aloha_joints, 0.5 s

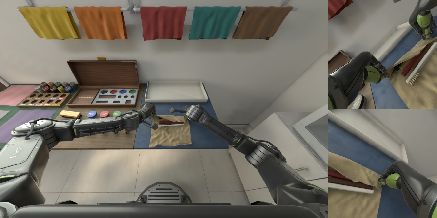R joints 40 31 -56 102 14 -83 66, 523 -143 832, 4 0 -100, 98 -20 4, 0, tips 13 44 125, 18 52 126, 4 49 126, -13 47 122, -27 49 110. L joints 63 40 -93 108 4 -49 79, 526 67 864, 35 -14 -93, -86 36 -37, 0, tips 15 -38 125, 21 -49 125, 4 -46 125, -13 -47 122, -28 -48 109. Torso joints 438. Base. Head 0 49. Camera 102 0 1404, 66 0 -75, 0 -100 0
[1.097, 0.703, -1.625, 1.892, 0.068, -0.857, 1.374, 0.00, 0.015, -0.038, 0.125, 0.021, -0.049, 0.125, 0.004, -0.046, 0.125, -0.013, -0.047, 0.122, -0.028, -0.048, 0.109, 0.693, 0.533, -0.982, 1.783, 0.237, -1.448, 1.147, 0.00, 0.013, 0.044, 0.125, 0.018, 0.052, 0.126, 0.004, 0.049, 0.126, -0.013, 0.047, 0.122, -0.027, 0.049, 0.110, 0.438, 0.000, 0.000, 0.000, 0.002, 0.850]

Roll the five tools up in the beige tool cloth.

[1.128, 0.706, -1.645, 1.905, 0.082, -0.865, 1.385, 0.00, 0.017, -0.060, 0.116, 0.020, -0.037, 0.120, 0.004, -0.042, 0.123, -0.013, -0.048, 0.122, -0.028, -0.049, 0.109, 0.698, 0.556, -0.981, 1.807, 0.253, -1.413, 1.110, 0.00, 0.017, 0.068, 0.115, 0.019, 0.037, 0.120, 0.005, 0.042, 0.122, -0.013, 0.047, 0.122, -0.027, 0.049, 0.110, 0.438, 0.000, 0.000, 0.000, 0.002, 0.850]
